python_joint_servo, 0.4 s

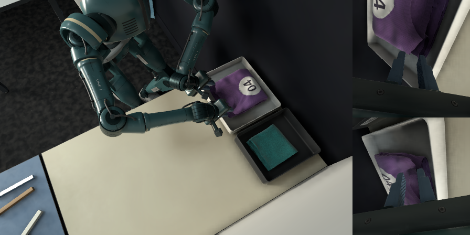R joints 79 40 -96 85 -81 33 68, 591 -90 825, 38 61 -70, -37 -59 -72, 22. L joints 92 -15 -115 73 74 -104 56, 467 -13 826, 38 61 -70, -36 -60 -71, 22. Torso joints 314. Base. Camera 651 -577 1807, -22 33 -92, 86 50 -2
right.servo_j([1.385, 0.697, -1.669, 1.480, -1.415, 0.572, 1.183])
right.gripper.move(0.022)
left.servo_j([1.606, -0.253, -2.014, 1.280, 1.291, -1.811, 0.981])
left.gripper.move(0.022)
torso.move(0.314)
base.move(0.000, 0.000, 0.000)

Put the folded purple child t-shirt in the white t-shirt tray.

right.servo_j([1.400, 0.727, -1.663, 1.511, -1.409, 0.588, 1.185])
left.servo_j([1.618, -0.269, -1.996, 1.275, 1.302, -1.832, 0.980])
